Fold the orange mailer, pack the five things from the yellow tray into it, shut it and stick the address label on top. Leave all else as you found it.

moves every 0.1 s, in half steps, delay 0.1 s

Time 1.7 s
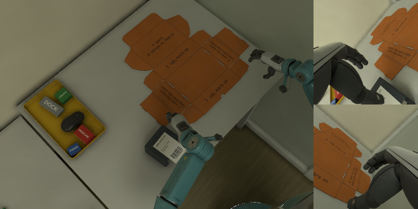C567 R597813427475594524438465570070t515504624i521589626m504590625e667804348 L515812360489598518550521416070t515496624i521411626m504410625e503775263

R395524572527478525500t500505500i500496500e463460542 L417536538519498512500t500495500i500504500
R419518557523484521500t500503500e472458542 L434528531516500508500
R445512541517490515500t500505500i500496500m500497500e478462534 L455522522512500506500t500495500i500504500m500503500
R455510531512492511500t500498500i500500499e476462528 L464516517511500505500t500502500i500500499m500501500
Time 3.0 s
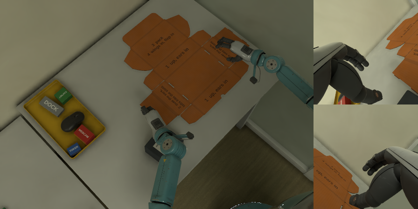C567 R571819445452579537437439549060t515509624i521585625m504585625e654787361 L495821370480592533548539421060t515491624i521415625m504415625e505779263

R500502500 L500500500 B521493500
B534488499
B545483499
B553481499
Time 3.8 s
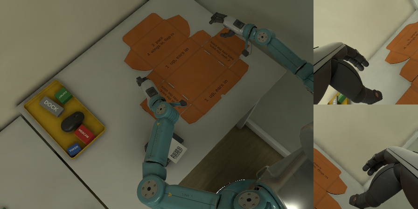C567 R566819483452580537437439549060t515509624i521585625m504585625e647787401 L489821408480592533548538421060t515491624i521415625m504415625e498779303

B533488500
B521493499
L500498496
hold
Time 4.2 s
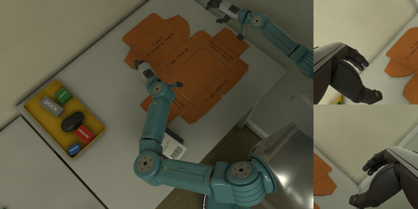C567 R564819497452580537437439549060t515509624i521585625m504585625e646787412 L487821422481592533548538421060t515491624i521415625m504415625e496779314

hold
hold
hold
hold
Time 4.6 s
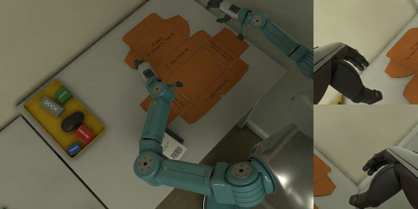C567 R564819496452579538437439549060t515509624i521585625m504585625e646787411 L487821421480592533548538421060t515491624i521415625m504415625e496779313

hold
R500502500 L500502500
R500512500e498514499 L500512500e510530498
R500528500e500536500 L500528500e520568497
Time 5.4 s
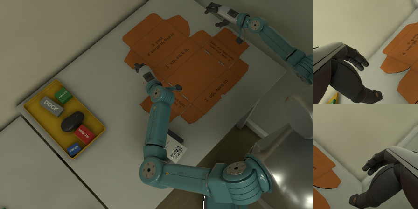C567 R564830496453580537437440549060t515509624i521585625m504585625e646800411 L487831421481593533548538421060t515491624i521415625m504415625e502800313

R500540500e509558505 L500540500e519574503
R500538500e511558505 L500536500e521574504
R500528500e513558505 L502528501e520572506
R502510501502500501500e512540504 L501512498e520554506
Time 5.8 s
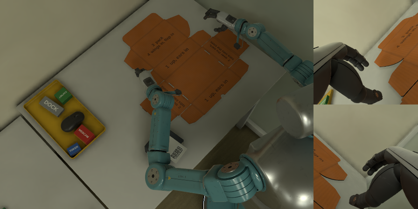C567 R564838496453580537437440549060t515509624i521584625m504585625e648812412 L487840421481593533548538421060t515491624i521415625m504415625e506816314

R500498500e506514501 Le516526504
L500496500
R501500498
hold
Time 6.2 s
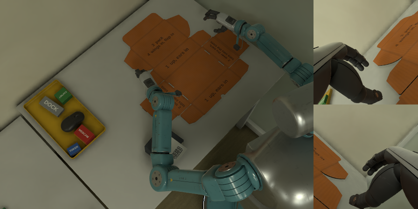C567 R564838496452579538437439549060t515509624i521584625m504585625e649814413 L487840421481592533548538421060t515491624i521415625m504415625e508819314

R500504500
R494516508 L496514512
R487534520498500499500 L492532525
R488540523 L492540525
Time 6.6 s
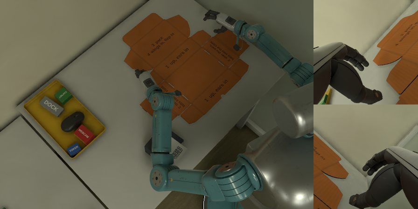C567 R563841497452580538437439549060t515509624i521584625m504585625e646811414 L487842423481592533548538421060t515491624i521415625m504415625e509820316

R495536513498500499500 L495536513499500502500
R501528503 L499528502
R501522498 L501522498
L500514500
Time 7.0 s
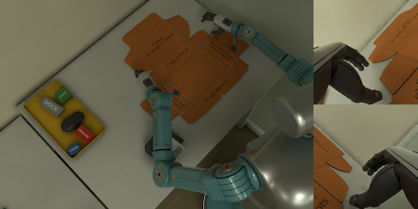C567 R562848499453580537437440550060t515509624i521584625m504585625e642809415 L486849425480592532547538421060t515491624i521415625m504415625e511821317

R500506500 L500504500
hold
hold
R501506489499500497500 L511504501
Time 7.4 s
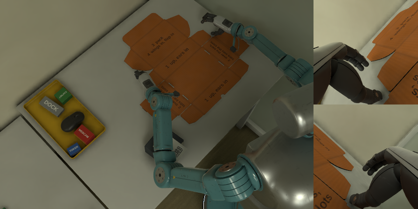C567 R562848499453580537437440550059t515511624i521584625m504585625e641809415 L486850425480592533547538421060t515491624i521415625m504415625e511821317

R500506478497500496500t500497500 L523504498
R505506473496500495500t500496500 L529504492t500501500
R509506473496500495500e536516496 L524504488
R509506482497500496500t501495500e527510500 L515504492
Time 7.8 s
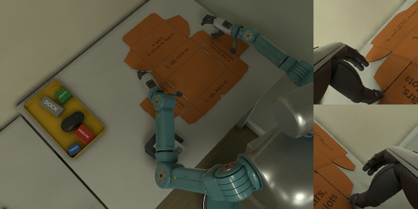C567 R563849496455582535435443551058t514512624i521584625m504585625e647812414 L490850424480592533547538421058t514489624i521415625m504415625e513823316

Rt501494500e512504499 Lt501503500
Rt502493500
Lt503504500
R499506497t502493500
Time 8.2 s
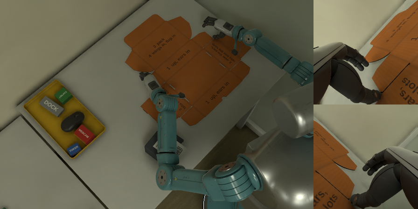C567 R564849494456583535435444551058t514512624i521584625m504585625e649812414 L491850423480592533547538421058t513489624i521415625m504415625e514823316

Rt503492500e491510491 Lt504505500
Re484516483
Rt503492500e479516480
Rt503492500e475514478 Lt504505501
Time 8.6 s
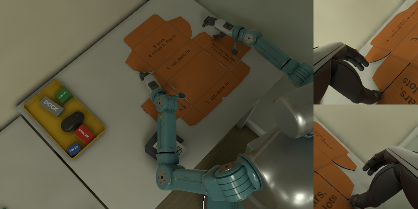C567 R564849494456583535435444551059t514510624i521584625m504585625e646814411 L491850423480592532547538421060t514490624i521415625m504415625e513823316

Re473514477
R499508497498500499500t504492500e473512479 Lt505504501
R499508497e475510483
Re486506488
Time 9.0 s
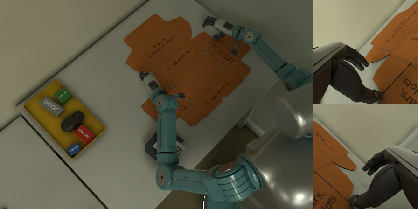C567 R564848494456583534435444551060t514509624i521584625m504585625e641816408 L491850423480592532547538420060t514490625i521415625m504415625e513823316

Lt505505500
hold
Rt505492500 Lt505505499
hold
R503508495 L506506501
R514510491496502498500 L513506500t505504500
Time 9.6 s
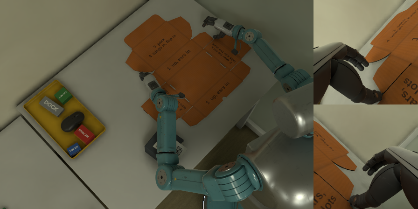C567 R564848494456583535435444551061t514509624i521584625m504585625e640817407 L491850423480592532547538420061t515491624i521415625m504415625e513823316

R524510488496502495500t505493500e527518491 L524506497
R532510485494502495500e539518493 L534506491t506503500
R536510483492502494500e546518494 L541506485
R541512478493500492500e548520491 L548506482501500498500
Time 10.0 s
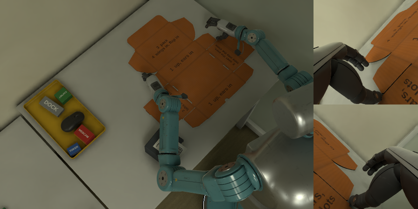C567 R569849492459585533433448553061t516508625i521584625m504584625e647820406 L496850422480592532547538420061t514492624i521415625m504415625e515825314

R543512473491500491500e544522484 L550506476t506503501
R542512466489500490500t504494500 L551506470
R543512461489500490500 L551506463t506503501
R542512458489500490500 L551506459t507503500e514512464
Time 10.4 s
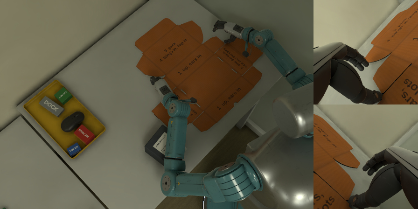C567 R578849486465589528430455555061t515508625i521584625m504584625e656824403 L506850416480592533547538420060t514491624i521415625m504415625e519829308

R546512454489502490500 L550506460500502500500e511510465
R557512451493506492500t503495499 L546506467500506500500
R566510446497512496500 L546506476499510497500t504504500
R577510443498516499500 L543506486498514499500
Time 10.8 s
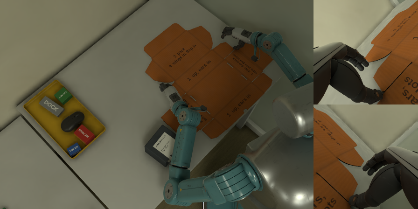C567 R589850477471593525429462559061t516509624i521584625m504585625e665830395 L515850408481593533544538419060t517490624i521415625m504415625e520830301

R582508437497520501500 L540506496500520500500t503504500
R586508434497524501500 L538506504500524500500
R585508436498526499500t502495501e540526401 L538506509501524498500
R581508438500526500500 L537506510501524498500t503504500
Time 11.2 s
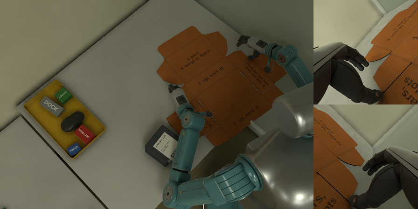C567 R607850464475593528439462569061t516508624i521584625m504584625e676836377 L523850408486593535532537413060t516491624i521415625m504415625e518829300

R573508441500524500500 L536506509500522500500
R563508447498520499500t501494500 L534506508500518500500
R555508454498516499500 L529506508501516498500
R545508460498514499500t500493500 L526506507501514498500
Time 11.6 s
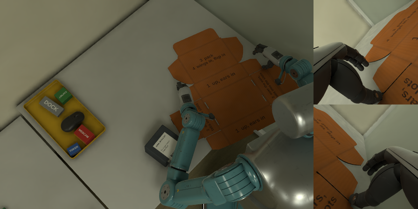C567 R621850453479593531450462578059t517510625i521584625m504585625e682837361 L530850409492593536519537409061t515492624i521415625m504415625e516827301

R533504472500512500500e519494458 L518502505501510498500
R517492489t499492500 L509492505
R508478502t499493499 L500476504t504502501
R503460504t499496499 L498458504502500501500t502500501
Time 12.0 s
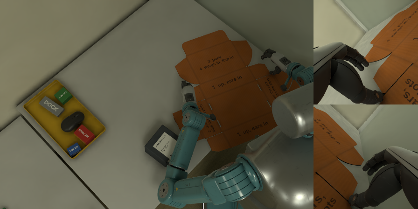C567 R627849448481593532455463581064t516505625i521584625m504584625e684836357 L533849410495593537513537408064t518494624i521415625m504415625e515826303

R502458501t499503500 L497458501t499498500
R500476500t499505500 Lt497497500
L499494502
Rt500503500 Lt498498500
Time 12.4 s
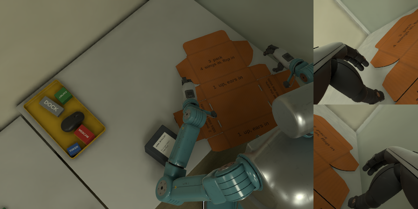C567 R627843449481593533455463581063t515507624i521584625m504585625e684836359 L533843411494593537513538408062t517492625i521415625m504415625e513825304

hold
hold
R496500503 L497500501 B498500499
R493500505 L494500504 B497500498
R489500508 L489500503 B495499498
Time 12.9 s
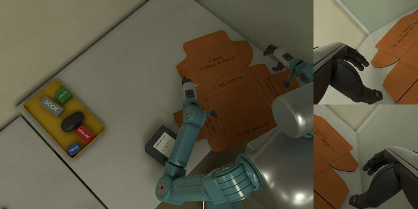C567 R627843449482593533455462581061t515509624i521584625m504585625e684836359 L533843411494593537513538408060t516491625i521415625m504415625e513825304

R486502511500498500500 L486502506500498500500 B494499497
R482500513 L483500507 B492499496
R477500515500498500500 L482500509500498500500 B491498495
R473500518500498500500 L478500509500498500500 B489498494
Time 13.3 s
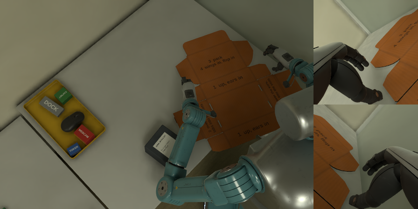C567 R627843449482593533455463581061t515509624i521584625m504585625e684837360 L533843411494593537513538408060t516491625i521415625m504415625e514824303

R472500519500496500500 L476500512500496500500 B488498493
R469500520 L472500510 B487498493
R468500524500496500500 L471500512500498500500 B487498493
R465500525 L469500513500496500500e485488508 B486497492
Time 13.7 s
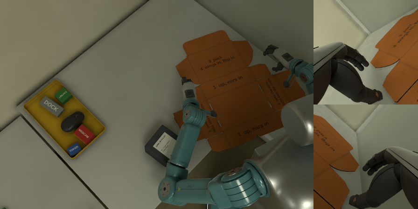C567 R627843449482593533455463581061t515509624i521584625m504585625e684837360 L533843411494593537513538408060t516491625i521415625m504415625e516823302

R465500525500496500500 L468500515500496500500e486488509 B485497492
R462500525 L468500515500496500500 B484497492
R460498525500496500500 L466498514500496500500 B484498491
R460500525500496500500 L466500514500496500500 B484498491
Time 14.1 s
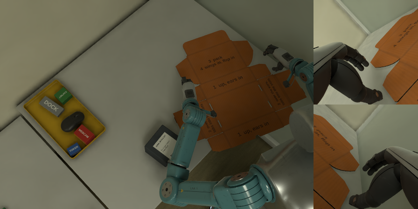C567 R627843449482593532455463581061t515509624i521584625m504585625e684837360 L533843411494593537513538408060t516491625i521415625m504415625e518820302

R464500526500496500500 L466502514 B484497491
R464500526 L468500515500496500500 B484497492
R464500526500498500500 L469498513 B485497492
R463500524500496500500 L469500513500496500500 B486498492
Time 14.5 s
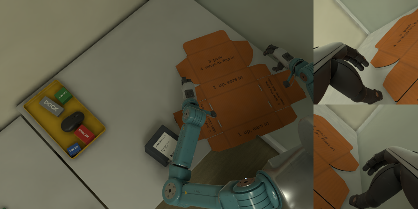C567 R627843449482593532455463581061t515509624i521584625m504585625e683836359 L533843411494593537513537408060t516491625i521415625m504415625e521819301

R466500523 L470500514 B487498493
R469500520502498501500 L474500511500498500500 B487498493
R472500519502498501500 L475500510500498500500 B488498494
R476500517500496500500 L478500509 B489498494
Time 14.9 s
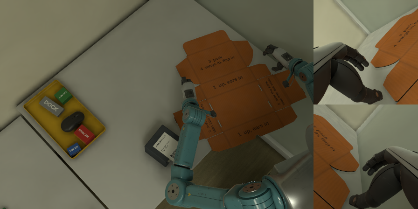C567 R627843449482593533455463581061t515509624i521584625m504585625e683834358 L533843410495593537513537408060t516491625i521415625m504415625e523817300

R478500516 L482500509500498500500 B491498495
R482500513 L485502508500496500500 B493499496
R486500511 L487500507 B494499497
R490502506500498500500 L489500503 B495499497
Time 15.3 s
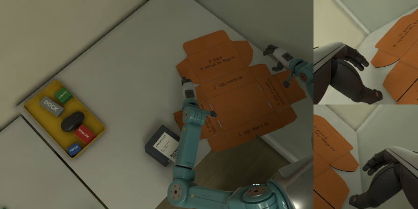C567 R627842449482593532455463581061t515509624i521584625m504585625e683832357 L533843411494593537514537408060t516491625i521415625m504415625e525816300

R494500504 L495500502
hold
hold
hold
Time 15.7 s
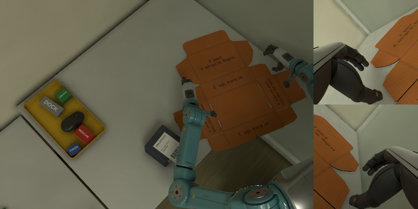C567 R627843449482593532455463581061t515509624i521584625m504585625e684832357 L533843411494593537513537408060t516491625i521415625m504415625e525816299

hold
R500500500
hold
hold
R484500452486494513500t500495500i500505500m500505500e538504492 L488492519504496466500t499496500i500505500m500505500
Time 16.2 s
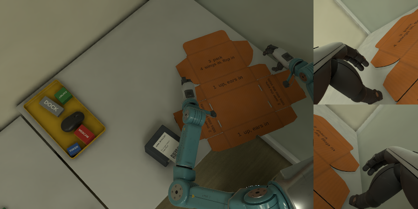C567 R627843449482593532455463581061t515509624i521584625m504585625e684832357 L533843411494593537513537408060t516491625i521415625m504415625e525816299

R468500400472488528500t500490500i500511500m500511500e558510478 L476486537506492431500t499491500i500510500m500510500
R462504377463484537500t500489500i500511500m500512500e548516459 L470482545507488416500t500497500i500502500m500501500
R459506378460480542500e546514459 L470482545510488415500t501486498i500509499m500504499
R460508381456478547500i500503500e544512458 L472486546510488415500t500498500i500503500m500504500
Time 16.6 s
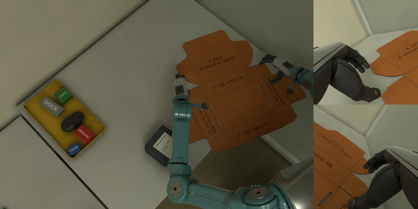C567 R619843428460591511454470584081t515499624i521595626m504595626e694835350 L530840418535584542535529411049t515485625i521422625m504421625e523812305

R461512383448476552500 L474486545509488417500t500501500i500501500m500502500
R465516398444474557500 L476488546509488417500t500489498i500508499m500505499
R470518419443474558500 L479492541509488421500t500499500i500501500m500501500
R481524450448476552500 L489498526506492449500t500492499i500505500m500503500
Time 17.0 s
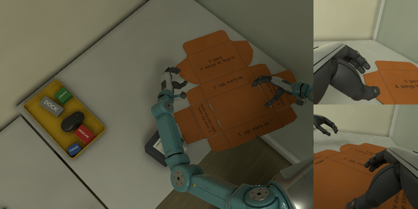C567 R610845404431567471448483584085t515497624i521597626m504597625e699837342 L525835428572546551555507416035t515477624i521429625m504425625e531811319

R490530477457480543500 Lt500505501i500496501m500500501
R496540491476490526500e490500506
R499548497e498498504 Lm500499500
R500534500499500502500e501498503
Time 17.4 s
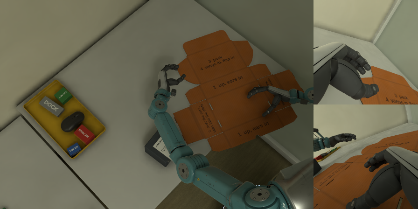C567 R608851398422538450443489581085t515497624i521597626m504597625e698837342 L525835431577534554557500418038t515479624i521426626m504426625e532810321

R500512500
Lt500501500
Rt497500500m498500500
Rt496500500
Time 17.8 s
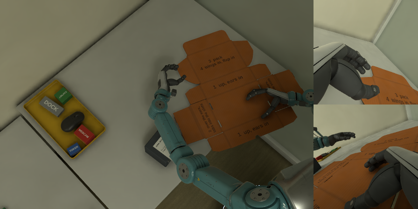C567 R608853398422537450443489581085t518497624i521597626m506597625e698837343 L525835431577534554557500418040t515480625i521426626m504425625e532810321

R501508498506500505500t495500500
R502510496515500514500m497500500e497504489
R503512495525500522500t494500500e499504488
R503514495529500526500e496502494
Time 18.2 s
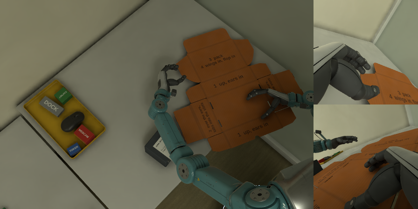C567 R608854398418533453444475579085t518497625i521597626m505597625e698837341 L525835430577534554557500418040t515481625i521426626m504425625e532810321

R503514495530500529500t493500500e490502497
R503514495528502528500t493500499e479502498 L501500503
R502514496524502524500t493500499e471502499 L508500506500502500500
R500512500520500517500t497502500i500498500m499499500 L521500511501504498500
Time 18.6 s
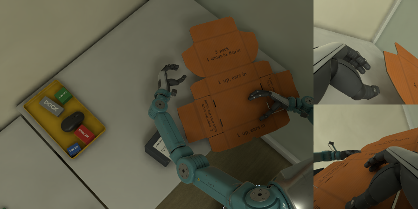C567 R609855397412524460453449572085t516497625i521597626m505597625e694837341 L525834431577534553557500418040t515481625i521426626m504425625e532810321

R497510501512500508500t499507501i500494501m499497500 L551502524501512498500
R497506501t499509501i500494501m499496500 L577502538501518498500
Rt498506501i500497501m499497501 L587500540501518498500
Rt497502500i500501500m499498500 L575500534500516500500
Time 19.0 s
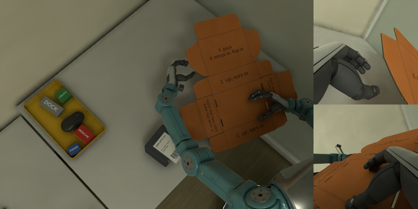C567 R609856397411522461455443569077t519502625i521591626m505597625e692837342 L540835437583533545548500412040t515481625i521426626m504425625e539808329

R497502501493500492500t496499499m499499500e517500502 L544500520500510500500
R496500503484500483500t496498499i500503499 L516500508
R495498502472502472500 L503502495501502498500
R495494502464502466500t496498500m498500500 L503500490502502496500
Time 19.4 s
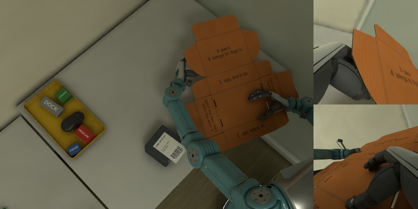C567 R609855397413527458450456575080t517501625i521594626m507596625e698837342 L546835439585532541543500410040t515481625i521426626m504425625e541806332

R493494501458504463500t498498500i500501500 L505500489500502496500
R490498502455506461500t499497500i500502500m496501501 L505500489500502496500
R490504502460506464500m494502501 L506502488502502496500
R493512501468504470500e532472548 L508500488503502495500
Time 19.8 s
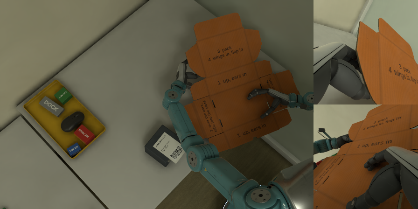C567 R608852398419535453447491584082t515497625i522595626m510594624e709832350 L547834436587529540542500409039t514479624i521426626m504425625e541809330

R494520499479502480500m491504502e515482532 L507500490503502495500t501502500
R496526498487500486500m490505502 L506500492502502496500t502503500
R497528496489500490500m489507502 L506500496
R498526495m488508501 Lt503503500
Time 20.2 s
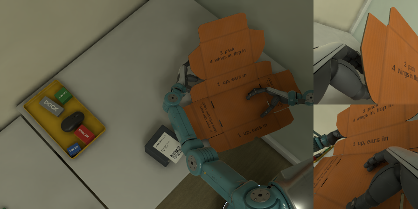C567 R607851399420536452448500586082t515497625i522595626m510593625e711830353 L549834434588526539540501408039t514480624i521426626m504425625e541811327

R498526495493498492500m487508501 Lt503503500
Rm486509501
Lt503502500
Rm486510501 Lt503501500
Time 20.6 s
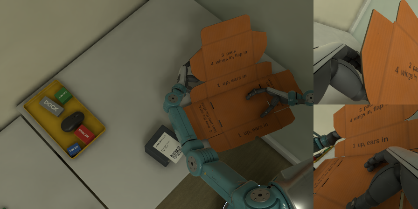C567 R607852398420536452448500585083t515497625i521596626m508593625e711830353 L549834434588526539540501408041t514482624i521426626m504425625e541811327

Rm485510500
Rm485511500 L500498504t503500500
R500528496490498493500m484511500 L505488491498500499500
R500530496488500498500m485512499 L513472471t504500501
R500532496486502502500 L519468454499502497500
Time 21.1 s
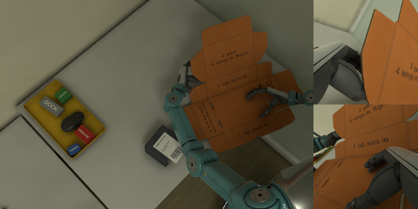C567 R607851398420534451448500585083t515497625i521596626m507594626e711830352 L549832432589526539540501408041t515481624i521426626m504425625e539815322

R501530498487502503500m484512499 L525472448499504497500
R501528498487502503500m485511498 L525482443
R501528498487502503500m485511498 L525492439499502502500t500501500
R501528498487500500500 L525502439498502504500e476514429
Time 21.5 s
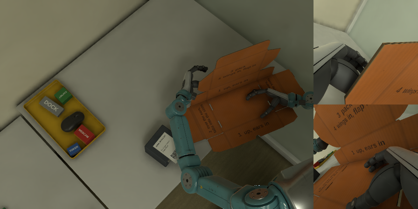C567 R607852398416526451450499586084t515497625i521596626m504596626e708833349 L555827420589525537538500408040t518481625i521426626m504425625e534821307

Rm485511498 L522508439497502505500e475508431
L521512441498500508500t499501499e480508434
R500528500m485511498 L524516445497498510500e486508439
L524520454498498512500t498502500
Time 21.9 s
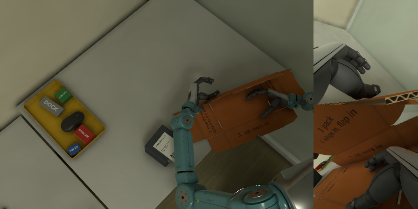C567 R607852398416523451450500586085t515497625i521596626m504596625e708833349 L560828406588530537538501408039t517480624i521426626m504425625e530823293

L523526464502496514500t498503500
L521532473503494515500
Rm485512498 L521534477502494514500
L514526485501496512500
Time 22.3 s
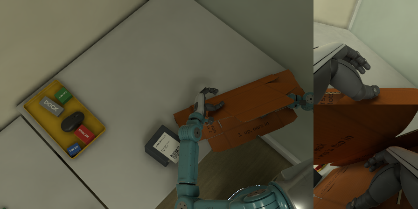C567 R607852398416523451450500586085t515497625i521596626m504597625e708833349 L564834398583539540541506409041t516481624i521426626m504425625e531824284

L507514495t498502500
L502508501
R500528500492500494500
hold
Lt497505501
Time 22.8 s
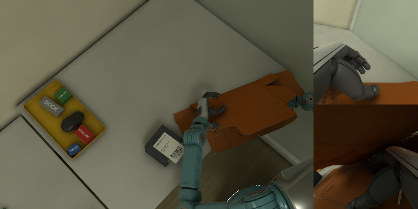C567 R607852398416523451449499586085t515497625i521596626m504597625e708833349 L566836396581542541542508410038t516479624i521426626m504425625e531825283

Lt496505501
hold
L487492520498502495500t496506501
Rm485513497 L468470544498504486500
L453464566499504484500
